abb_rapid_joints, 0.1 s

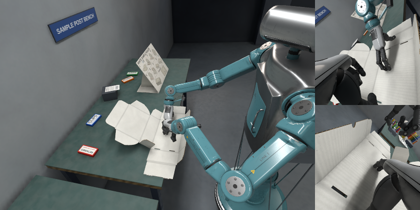R joints 58 7 -41 46 67 -72 -70, 570 -77 802, 1 -4 -100, 9 100 -4, 96, tips 15 -37 106, 21 130 107, 4 132 108. L joints 48 33 -51 104 40 -58 7, 542 97 903, 22 -3 -97, -69 70 -18, 29, tips 15 -16 107, 16 -78 107, 6 -43 74. Torso joints 311. Base. Camera 380 718 1604, 24 -75 -61, -97 -23 -10
T_ROB_R: MoveAbsJ [58.2,7.5,-40.6,45.6,66.6,-72.2,-69.5], vmax, fine, tool0;
T_ROB_R: g_MoveTo 96.0;
T_ROB_R: Set_thumb [15.3,-36.7,106.3];
T_ROB_R: Set_index [21.0,130.0,107.3];
T_ROB_R: Set_middle [3.8,131.9,107.6];
T_ROB_L: MoveAbsJ [48.3,33.4,-50.9,104.3,39.8,-58.3,6.7], vmax, fine, tool0;
T_ROB_L: g_MoveTo 29.2;
T_ROB_L: Set_thumb [15.4,-16.5,106.7];
T_ROB_L: Set_index [16.0,-78.0,107.3];
T_ROB_L: Set_middle [6.2,-43.4,74.2];
Set_torso [311.4];
Set_base [0.0,0.0,0.0];

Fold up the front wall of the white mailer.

T_ROB_R: MoveAbsJ [59.0,6.1,-42.4,42.8,64.4,-72.4,-68.5], vmax, fine, tool0;
T_ROB_R: Set_thumb [15.7,-36.0,106.7];
T_ROB_R: Set_index [21.0,130.0,107.4];
T_ROB_R: Set_middle [3.7,121.3,114.6];
T_ROB_L: MoveAbsJ [57.1,33.8,-54.3,94.2,57.9,-56.9,-16.0], vmax, fine, tool0;
T_ROB_L: g_MoveTo 28.9;
T_ROB_L: Set_thumb [16.3,-15.9,106.5];
T_ROB_L: Set_middle [6.2,-43.3,74.2];
Set_base [0.2,0.0,0.0];
